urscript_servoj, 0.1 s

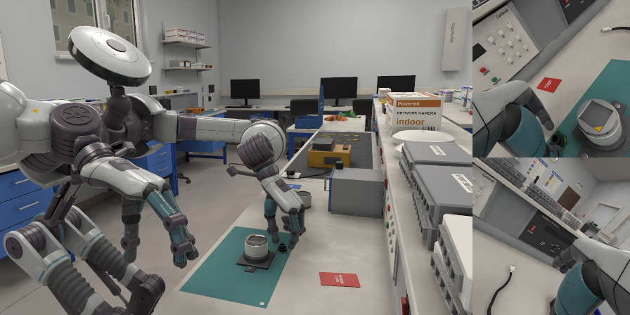R joints 64 114 -28 139 49 -54 77, 586 -484 193, 27 -16 -95, 91 -28 31, 119, tips 21 -14 152, 30 130 154, 6 130 154. L joints 118 33 -86 115 53 -74 62, 704 -63 33, -1 -1 -100, -91 41 1, 16, tips 21 -32 154, 23 -83 155, 8 -54 93. Torso joints 285. Base. Camera 877 -919 458, -32 92 -22, 94 33 -2
servoj([1.1231, 1.9940, -0.4884, 2.4184, 0.8608, -0.9482, 1.3481]) # right
rq_move(0) # right
set_thumb([0.021, -0.014, 0.152]) # right
set_index([0.030, 0.130, 0.154]) # right
set_middle([0.006, 0.130, 0.154]) # right
servoj([2.0635, 0.5672, -1.4976, 2.0141, 0.9197, -1.2862, 1.0864]) # left
rq_move(220) # left
set_thumb([0.021, -0.032, 0.154]) # left
set_index([0.023, -0.083, 0.155]) # left
set_middle([0.008, -0.054, 0.093]) # left
set_torso([0.285])
set_base([0.000, 0.000, 0.0000])

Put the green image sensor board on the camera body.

servoj([1.1240, 1.9943, -0.4900, 2.4179, 0.8600, -0.9466, 1.3484]) # right
set_middle([0.006, 0.130, 0.155]) # right
servoj([2.0522, 0.5676, -1.5009, 2.0133, 0.9051, -1.2788, 1.0890]) # left
rq_move(228) # left
set_thumb([0.021, -0.033, 0.154]) # left
set_index([0.023, -0.081, 0.155]) # left
set_middle([0.008, -0.054, 0.092]) # left
